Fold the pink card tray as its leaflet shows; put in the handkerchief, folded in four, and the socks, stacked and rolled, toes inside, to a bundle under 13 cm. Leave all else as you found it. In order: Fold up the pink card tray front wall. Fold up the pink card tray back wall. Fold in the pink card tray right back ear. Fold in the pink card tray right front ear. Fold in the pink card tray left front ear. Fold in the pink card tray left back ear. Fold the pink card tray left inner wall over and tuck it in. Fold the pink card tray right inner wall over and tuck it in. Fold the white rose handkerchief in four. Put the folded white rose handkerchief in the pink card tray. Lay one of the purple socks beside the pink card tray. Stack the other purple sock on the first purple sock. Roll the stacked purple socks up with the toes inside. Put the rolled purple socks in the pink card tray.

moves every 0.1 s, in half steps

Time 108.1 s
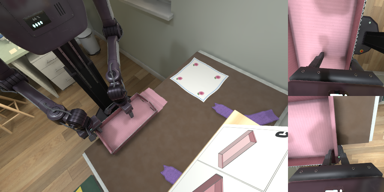C557 R410678306500600500427500431024e334599347 L448680337500600500431500573079e441603424

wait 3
R500502498
hold
hold
R502500498
hold
R502490498
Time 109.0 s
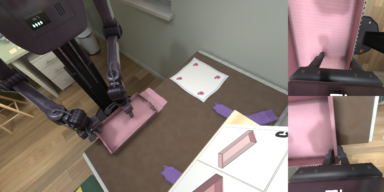C557 R409677306500600500427500431024e335599347 L448680337500600500431500573079e441603424

R502472498
R502460498
R502456496
R506464496500498500485
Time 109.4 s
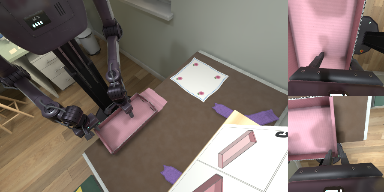C557 R410668305500600500427500431024e336598351 L448680337500600500431500573079e441603424

R510478490
R517486485500500500476
R521490479
R525494477
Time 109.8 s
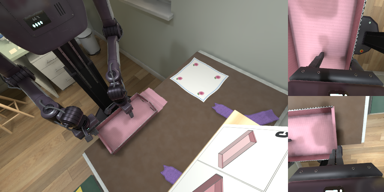C557 R414665302500600500428500431000e340600352 L448680337500600500431500573079e441603424

R527496475
R527502473
R527506475
R521512481
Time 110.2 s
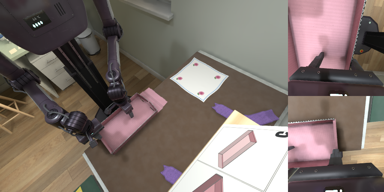C557 R419666297500600500427500431000e346602348 L448680337500600500431500573079e441603424

R514516486
R508516492
R504512496
R500508498
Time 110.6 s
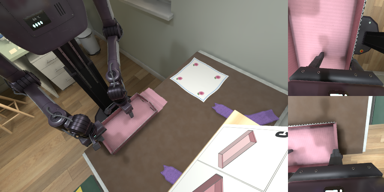C557 R421669295500600500428500431000e348603345 L448680337500600500431500573079e441603424

R500508500
R500508500
R500512500
R500514500
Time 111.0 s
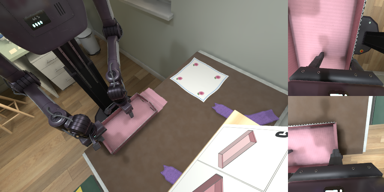C557 R421669295500600499428500431000e348602345 L448680337500600500431500573079e441603424

hold
hold
hold
L502506502504500502500
